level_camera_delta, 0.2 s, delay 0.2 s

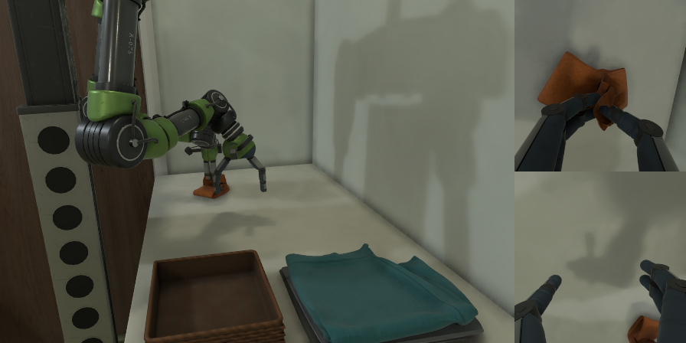R -56 348 1025, 0 100 0, -100 0 4, 112, tips 0 -65 145, 12 64 147, -12 64 147. L -172 407 1334, 1 94 34, 2 -34 94, 0, tips 0 7 141, 12 -8 145, -12 -9 145. Base. Camera 469, -1 28 96, 100 3 0

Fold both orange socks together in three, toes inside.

R500500500500500500501t500500500i500500500m500500500 L499502493500500501500t500484492i500514494m500515493 B500500500
